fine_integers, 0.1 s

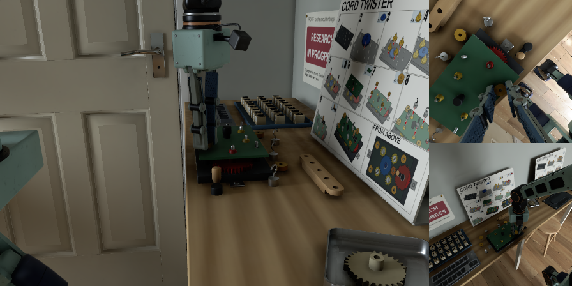R 432 47 68, 0 1 -100, -54 -84 -1, 22. Base. Camera 401 -610 261, 7 95 -30, 100 -8 -2
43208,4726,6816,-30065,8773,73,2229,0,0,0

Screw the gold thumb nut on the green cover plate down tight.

43289,4611,6816,-27117,15825,19,1439,-1,-3,-1
